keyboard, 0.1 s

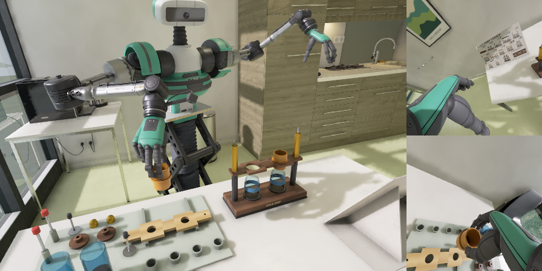R -134 307 532, 0 100 1, -12 1 -99, 41, tips 15 19 124, 23 75 126, 6 74 125, -10 43 56, -22 42 51. L 520 104 1096, 0 100 0, -61 0 79, 96, tips 15 12 123, 21 -106 124, 4 -106 125, -13 -107 122, -28 -104 102. Base. Camera 1309, -2 38 92, 100 5 0

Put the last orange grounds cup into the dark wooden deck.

R> d20 r8 w9 q2 x15
